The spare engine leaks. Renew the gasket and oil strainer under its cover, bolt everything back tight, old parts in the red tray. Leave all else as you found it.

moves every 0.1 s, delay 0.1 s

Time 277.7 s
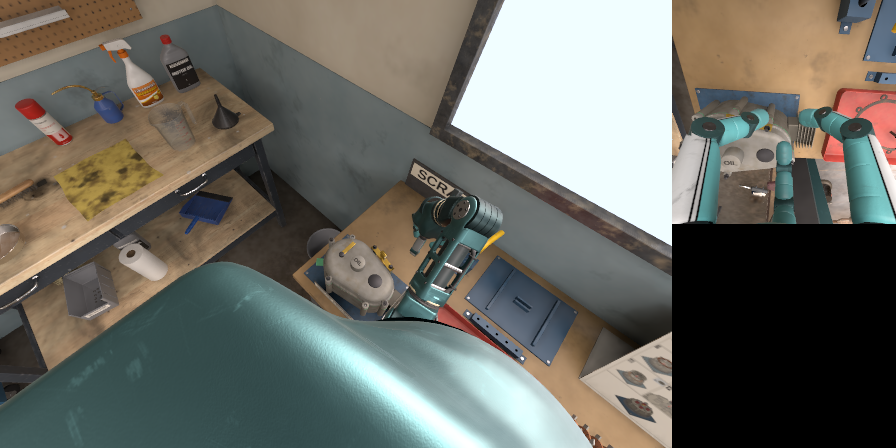C559 R560664333500600501528500404038t500473652i523514652m476514652e531642271

R554502507500526499500
R554503508500527499500
R553503508500526499500
R550502508500524499500
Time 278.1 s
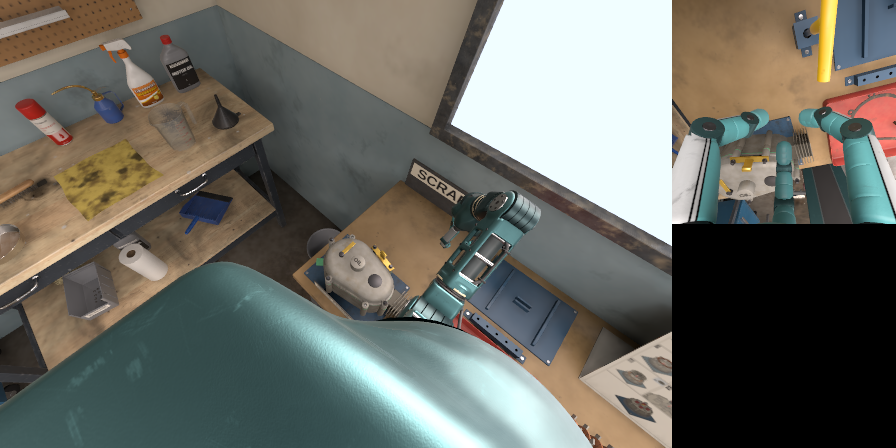C559 R583665336500600500493500400038t500473652i523514652m476514652e541636276

R543501506500521499500
R536501505501518499500
R527501504501513499500
R519501503500509499500
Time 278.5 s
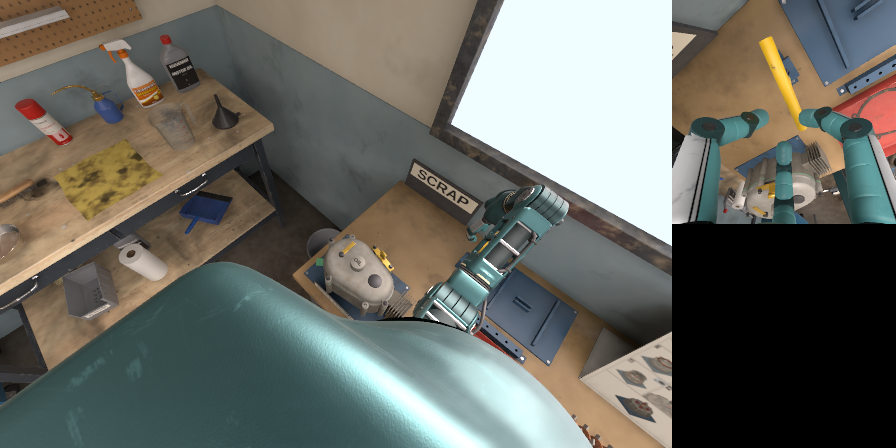C559 R601665338500600500463500407038t500473652i523514652m476514652e549630279

R511500502500505499500
hold
R500500500500501500500
hold
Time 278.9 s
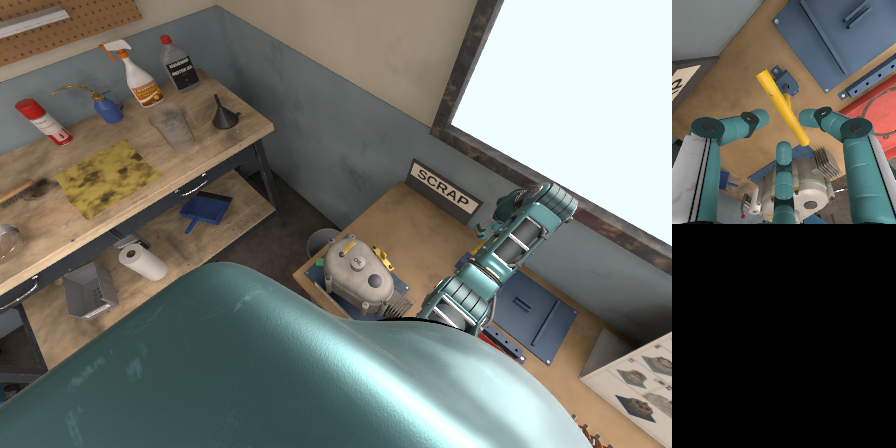C559 R607666339500600500455500411038t500473652i523514652m476514652e552627281

hold
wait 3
R500501501
hold
hold
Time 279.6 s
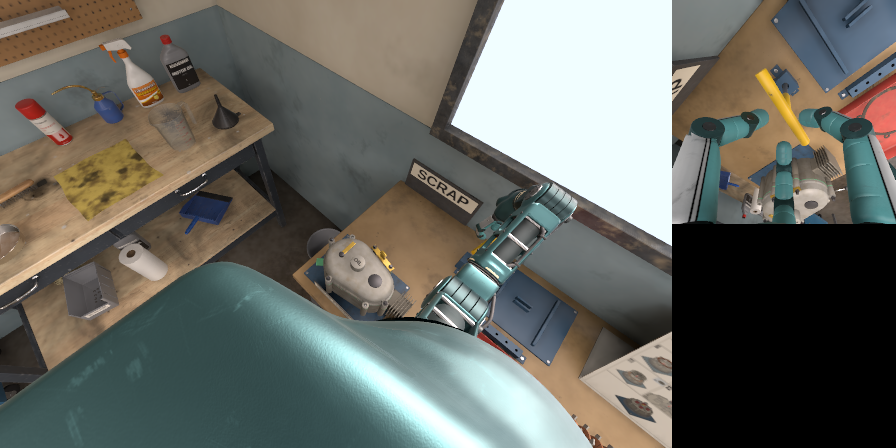C559 R607666339500600500455500411038t500473652i523514652m476514652e552627281

R500509500
R501520501
R501529501
R501531500t500503500i498499500m502499500
